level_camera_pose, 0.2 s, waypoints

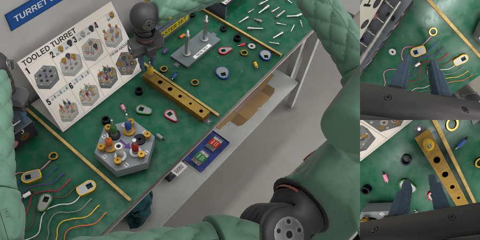R -93 1053 979, 0 100 0, 88 0 48, 29. L -443 966 688, 0 100 0, 97 0 -23, 29. Base. Camera 1198, 1 82 58, 100 -2 0
R477763495500600500588500548029 L389742422500600500597500477029 B500500500

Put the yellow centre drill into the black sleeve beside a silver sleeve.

R477767500500600500588500547035
